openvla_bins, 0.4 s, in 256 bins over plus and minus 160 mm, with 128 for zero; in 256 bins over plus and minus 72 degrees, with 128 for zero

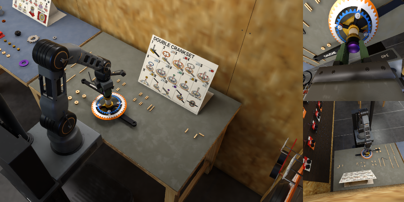R -234 -51 1469, 0 63 78, 55 65 -53, 30. Base. Camera 1273, 0 -63 -78

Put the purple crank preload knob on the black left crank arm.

128 128 128 128 183 196 61 128 128 128
